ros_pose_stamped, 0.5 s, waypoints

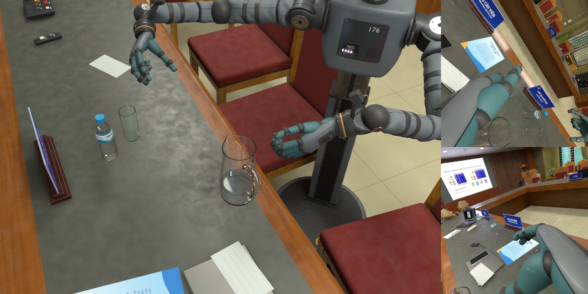R 404 -509 388, 35 76 -55, 94 -28 21, 92, tips 15 -7 124, 23 100 125, 6 100 125, -10 40 66, -22 39 60. L 494 -138 393, -31 -94 -12, -88 23 42, 0, tips 65 -96 79, 23 -80 105, 5 -84 111, -13 -78 106, -32 -69 91. Camera 1260 13 1101, -65 -26 -72, -36 93 -1
right_pose: {position: {x: 0.4040, y: -0.5088, z: 0.3884}, orientation: {x: -0.674, y: -0.565, z: -0.430, w: 0.204}}
right_gripper: {position: 0.0919}
right_thumb: {thumb_x: 0.0149, thumb_y: -0.0068, thumb_z: 0.1241}
right_index: {index_x: 0.0234, index_y: 0.0999, index_z: 0.1251}
right_middle: {middle_x: 0.0060, middle_y: 0.1003, middle_z: 0.1250}
right_ring: {ring_x: -0.0102, ring_y: 0.0403, ring_z: 0.0663}
right_little: {little_x: -0.0217, little_y: 0.0387, little_z: 0.0599}
left_pose: {position: {x: 0.4939, y: -0.1381, z: 0.3933}, orientation: {x: 0.560, y: -0.498, z: 0.266, w: 0.607}}
left_gripper: {position: 0.0000}
left_thumb: {thumb_x: 0.0645, thumb_y: -0.0957, thumb_z: 0.0793}
left_index: {index_x: 0.0232, index_y: -0.0805, index_z: 0.1049}
left_middle: {middle_x: 0.0045, middle_y: -0.0840, middle_z: 0.1114}
left_ring: {ring_x: -0.0133, ring_y: -0.0780, ring_z: 0.1059}
left_little: {little_x: -0.0319, little_y: -0.0686, little_z: 0.0910}

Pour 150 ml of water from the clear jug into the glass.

right_pose: {position: {x: 0.3918, y: -0.6000, z: 0.3510}, orientation: {x: -0.826, y: -0.334, z: -0.437, w: 0.119}}
right_gripper: {position: 0.0921}
right_thumb: {thumb_x: 0.0148, thumb_y: -0.0069, thumb_z: 0.1239}
right_middle: {middle_x: 0.0060, middle_y: 0.1002, middle_z: 0.1250}
right_ring: {ring_x: -0.0103, ring_y: 0.0404, ring_z: 0.0669}
right_little: {little_x: -0.0211, little_y: 0.0392, little_z: 0.0604}
left_pose: {position: {x: 0.5267, y: -0.1593, z: 0.3854}, orientation: {x: 0.482, y: -0.509, z: 0.297, w: 0.649}}
left_thumb: {thumb_x: 0.0637, thumb_y: -0.0957, thumb_z: 0.0800}
left_index: {index_x: 0.0232, index_y: -0.0803, index_z: 0.1049}
left_middle: {middle_x: 0.0044, middle_y: -0.0845, middle_z: 0.1115}
left_ring: {ring_x: -0.0133, ring_y: -0.0778, ring_z: 0.1058}
left_little: {little_x: -0.0322, little_y: -0.0684, little_z: 0.0916}
